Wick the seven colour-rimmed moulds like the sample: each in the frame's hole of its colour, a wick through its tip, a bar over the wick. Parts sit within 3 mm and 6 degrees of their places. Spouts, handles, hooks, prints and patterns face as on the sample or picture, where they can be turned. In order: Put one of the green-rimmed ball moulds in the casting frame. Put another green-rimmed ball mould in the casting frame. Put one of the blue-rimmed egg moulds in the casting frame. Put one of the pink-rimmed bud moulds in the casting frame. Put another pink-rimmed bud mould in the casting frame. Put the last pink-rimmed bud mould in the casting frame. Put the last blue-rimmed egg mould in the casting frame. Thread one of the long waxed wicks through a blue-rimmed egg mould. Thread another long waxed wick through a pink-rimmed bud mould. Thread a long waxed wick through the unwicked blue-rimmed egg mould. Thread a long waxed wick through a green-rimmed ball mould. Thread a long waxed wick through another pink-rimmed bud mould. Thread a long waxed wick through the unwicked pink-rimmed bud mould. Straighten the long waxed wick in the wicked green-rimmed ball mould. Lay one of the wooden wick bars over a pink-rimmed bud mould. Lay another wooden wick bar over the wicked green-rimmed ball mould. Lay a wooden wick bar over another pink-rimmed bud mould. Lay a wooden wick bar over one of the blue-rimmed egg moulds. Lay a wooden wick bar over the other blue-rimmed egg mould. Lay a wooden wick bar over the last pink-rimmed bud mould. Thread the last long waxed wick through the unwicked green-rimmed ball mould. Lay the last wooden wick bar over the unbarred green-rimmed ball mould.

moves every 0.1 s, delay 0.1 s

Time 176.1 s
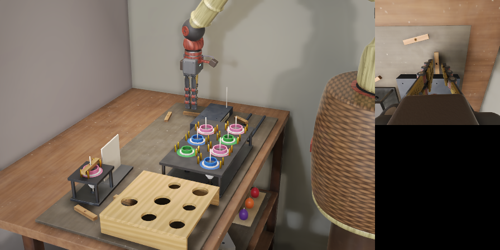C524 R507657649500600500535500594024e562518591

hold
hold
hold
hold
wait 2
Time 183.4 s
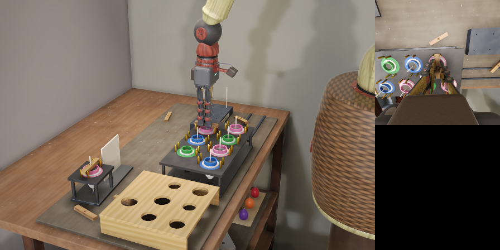C524 R517643576500600500538500593013e564481552

R501501500
hold
hold
R501499500
hold
hold
hold
R501499500500500500511
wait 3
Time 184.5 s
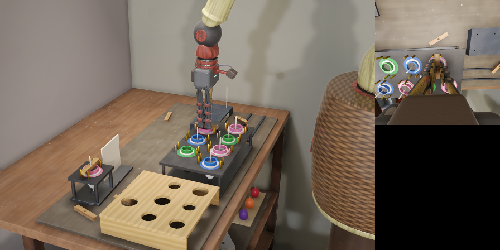C524 R517644576500600500538500593013e563482552

hold
hold
hold
hold
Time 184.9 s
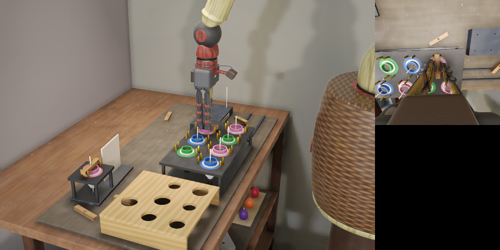C524 R517644576500600500538500593024e563482552

R501495500
R501489500
R501480501500501500500
R499470505
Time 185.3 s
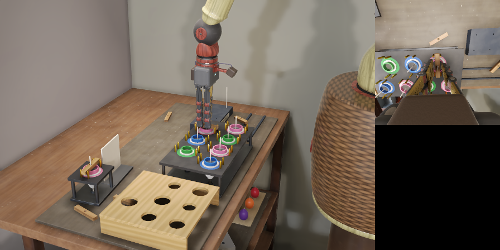C524 R517641576500600500538500593024e564481552

R496468511500505500500
R490477522500511500500
R486492530500517499500
R483503535500518499500
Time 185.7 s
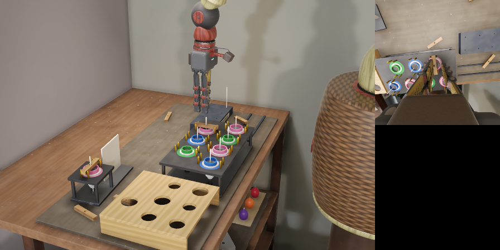C524 R514631582500600500547500588024e568475551

R484508534500518500500
R487508530500519501500
R489507527500520501500
R487508528501520500500
